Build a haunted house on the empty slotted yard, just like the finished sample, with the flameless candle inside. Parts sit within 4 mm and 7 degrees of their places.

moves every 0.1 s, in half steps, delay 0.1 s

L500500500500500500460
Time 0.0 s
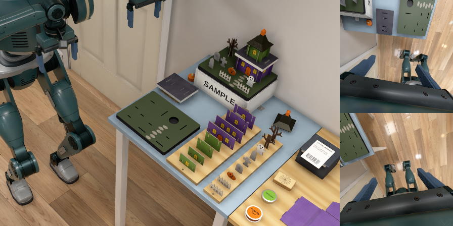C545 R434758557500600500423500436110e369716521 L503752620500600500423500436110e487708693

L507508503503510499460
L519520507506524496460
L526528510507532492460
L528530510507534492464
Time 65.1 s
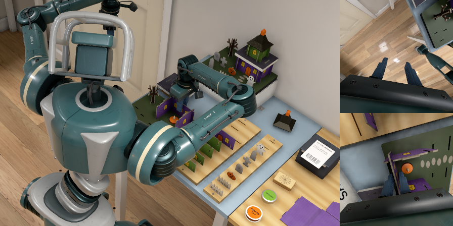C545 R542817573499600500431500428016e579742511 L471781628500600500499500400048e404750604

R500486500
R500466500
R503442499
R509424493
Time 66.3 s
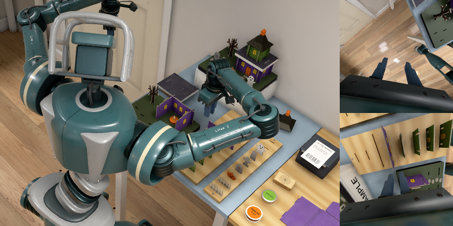C545 R568805554499600500431500428016e592737486 L471781628500600500499500400048e404750604

R557528455
R536530471
R518524485
R508512495
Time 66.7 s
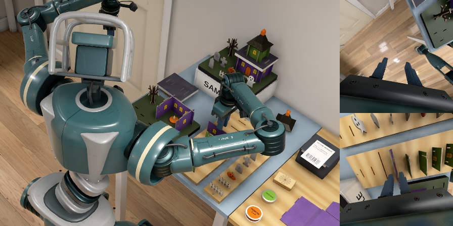C545 R579811546499600500431500428016e595741474 L471781628500600500499500400048e404750604

hold
hold
hold
R499512502
R501526503
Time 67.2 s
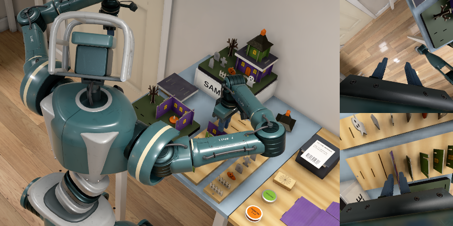C545 R579812546500600500431500428016e595742473 L471781628500600500499500400048e404750604

R502534501
R500534500
R500528500
R500518500
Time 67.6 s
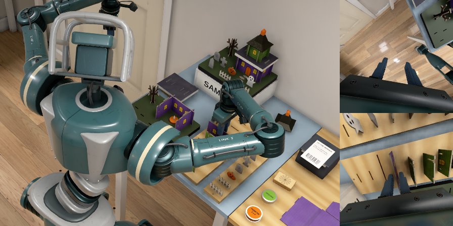C545 R579818546499600500431499428016e596745475 L471781628500600500499500400048e404750604

R500510500
hold
R500500500
R500498500500500500484
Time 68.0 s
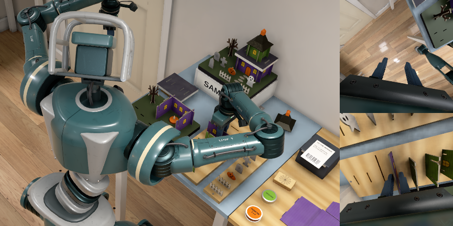C545 R579821546500600500431500428016e596746475 L471781628500600500499500400048e404750604

hold
R500500500
hold
R500498500
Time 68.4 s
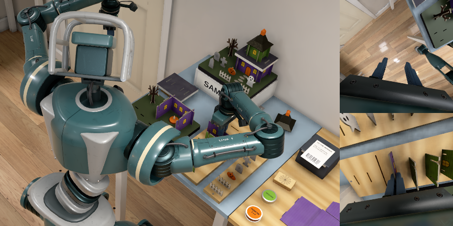C545 R579821546500600500431500428002e596746475 L471781628500600500499500400048e404750604

R500484500
R500466500
R500442500e496472492
R496422500e495462492
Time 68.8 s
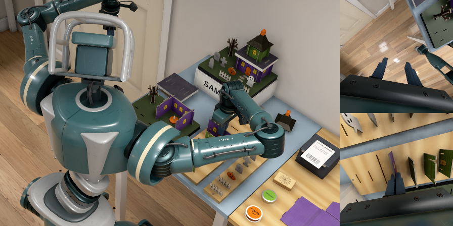C545 R579817546500600500431500428002e596745474 L471781628500600500499500400048e404750604

R481412506e493460497
R464412512
R435436520
R412462525
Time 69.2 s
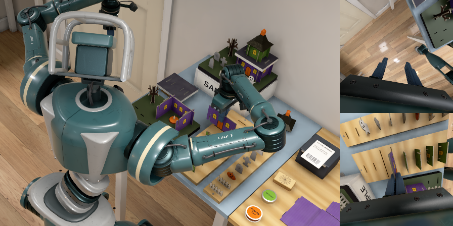C545 R575799547500600500431500428002e594736474 L472781628500600500499500400048e404750604

R402480529
R399488531e474476565
R397492530e469476567
R399494531e464480568
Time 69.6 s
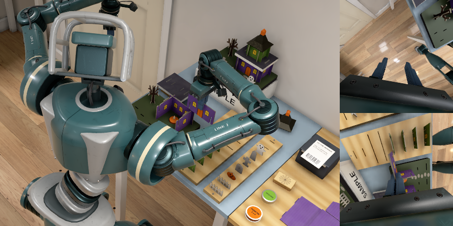C545 R555793553500600500431500428002e589731487 L471781628500600500499500400048e404750604

R406500529e463486565
R417510527e462492561
R442522517
R469530508
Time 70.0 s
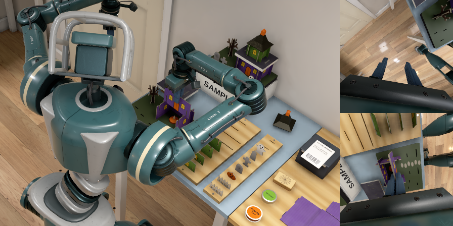C545 R534793559500600500431500428002e581727501 L471781628500600500499500400048e404750604

R488522504
R497508501
hold
hold
